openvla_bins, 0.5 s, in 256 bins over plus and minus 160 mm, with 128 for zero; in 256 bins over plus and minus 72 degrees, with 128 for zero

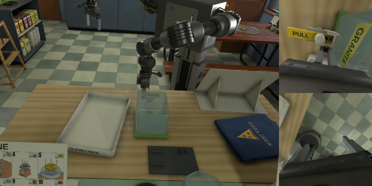R -308 -448 1375, -6 82 57, -72 -43 54, 110. L 22 18 1193, -9 90 42, 2 43 -90, 14. Base. Camera 781, 6 -82 -57

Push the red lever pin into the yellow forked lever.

128 128 128 128 128 128 255 136 129 129 128 128 128 18 128 128 128
